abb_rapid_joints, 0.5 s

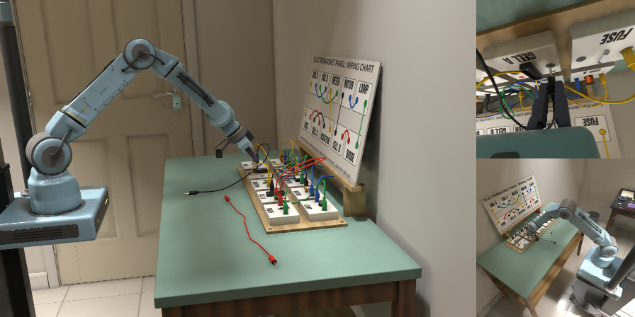R joints -25 44 -16 95 14 10 -2, 703 139 881, 57 1 -82, -1 100 1, 11. Torso joints 473. Base. Camera 468 -1476 1304, 11 96 -25, 99 -12 -6
MoveAbsJ [-24.8,44.2,-16.0,94.9,14.1,10.1,-2.0], vmax, fine, tool0;
g_MoveTo 10.5;
Set_torso [473.4];
Set_base [0.0,0.0,0.0];

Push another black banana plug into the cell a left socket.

MoveAbsJ [-24.2,45.5,-15.5,93.8,14.2,9.7,-1.9], vmax, fine, tool0;
g_MoveTo 0.0;
